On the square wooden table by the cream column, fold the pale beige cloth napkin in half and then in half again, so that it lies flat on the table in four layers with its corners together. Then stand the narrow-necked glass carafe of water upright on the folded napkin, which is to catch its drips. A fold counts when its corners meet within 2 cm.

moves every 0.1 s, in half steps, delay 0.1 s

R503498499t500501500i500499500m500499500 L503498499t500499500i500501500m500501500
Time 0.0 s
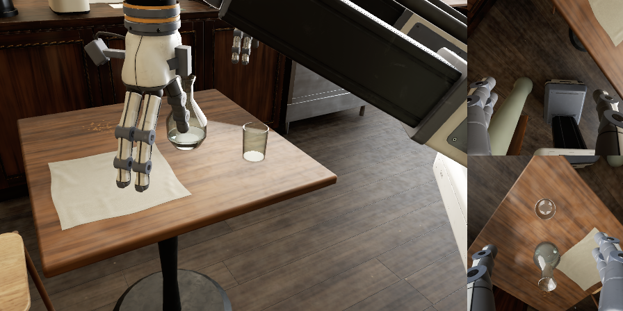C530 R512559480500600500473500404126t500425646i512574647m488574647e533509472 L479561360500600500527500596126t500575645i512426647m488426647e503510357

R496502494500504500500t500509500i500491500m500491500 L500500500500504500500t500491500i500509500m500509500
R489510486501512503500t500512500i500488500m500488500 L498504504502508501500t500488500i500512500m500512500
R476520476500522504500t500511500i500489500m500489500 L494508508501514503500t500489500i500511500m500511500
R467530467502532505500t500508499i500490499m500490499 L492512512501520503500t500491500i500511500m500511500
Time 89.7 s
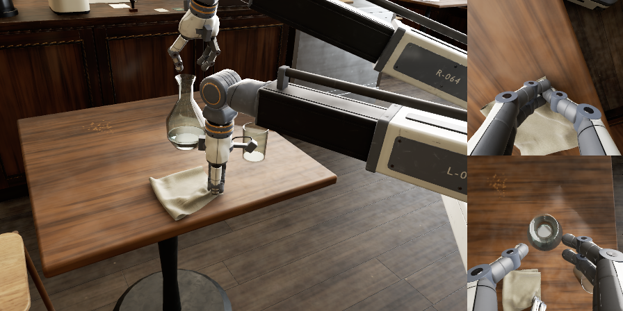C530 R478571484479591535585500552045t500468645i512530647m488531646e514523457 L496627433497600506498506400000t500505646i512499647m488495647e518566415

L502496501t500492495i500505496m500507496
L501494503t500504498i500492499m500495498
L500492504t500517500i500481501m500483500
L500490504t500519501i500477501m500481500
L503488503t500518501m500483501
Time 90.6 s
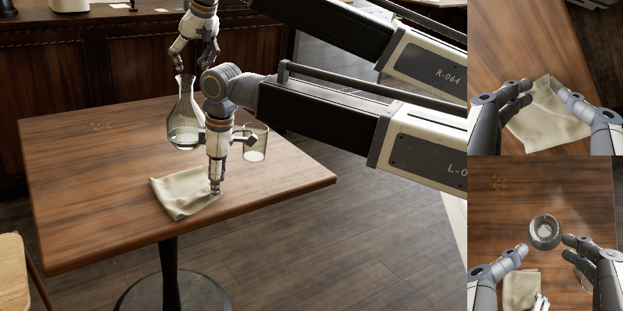C530 R478571484479591535585500552045t500468645i512530647m488531646e514523457 L496623435497600506498506400034t500526645i512475647m488475647e518563416

L503462499
L503474499
hold
hold
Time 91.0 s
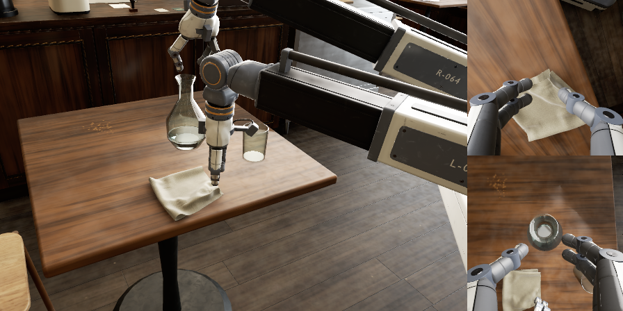C530 R478571484479591535585500552045t500468645i512530647m488531646e514523457 L496618435497600506498506400034t500526645i512475647m488475647e518558416

Rt500495500i500505500m500504500 L502484481500498500500
R503496499500498500500t500487500i500513500m500513500 L506470459502494501500
R503496499500496500500t500481500i500520500m500519500 L510452432503490499500
R504496500500494500500i500516500 L511440415501486498500
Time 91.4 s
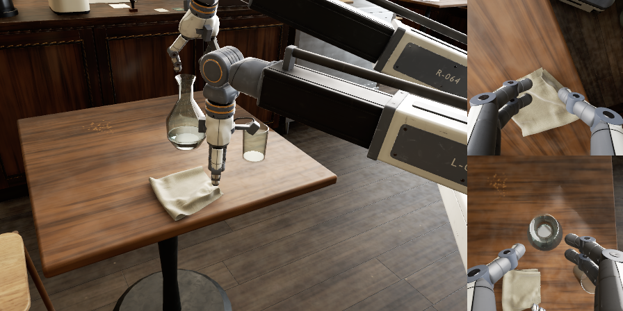C530 R478570484479591535585499553059t500461645i512537647m488538647e514523457 L496614429496600507501507400034t500526645i512475647m488475647e519556413

R504496500500492500500 L512436408501484498500
R503496499500492500500m500504500 L512436407501484498500
R503496499500494500500 L512434407501484498500
R503498499500494500500 L511434406501484498500
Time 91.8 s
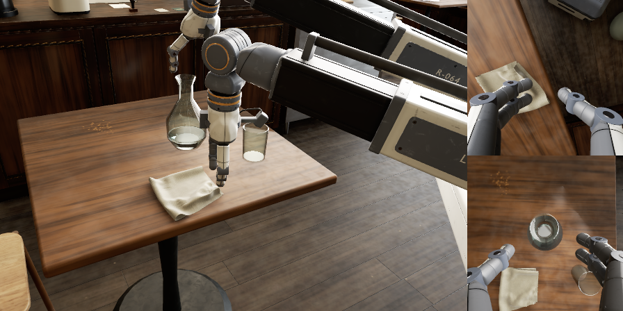C530 R478570484478592533582499557084t500449645i512550647m488550646e515522458 L498601411497600507512508401034t500526645i512475647m488475647e522546397

R504498502500494500500 L511434406501484498500
R504498502499494502500 L512438408501484498500
R504496500499494502500 L510444421501486498500
R504496500500494500500 L509454434501486498500
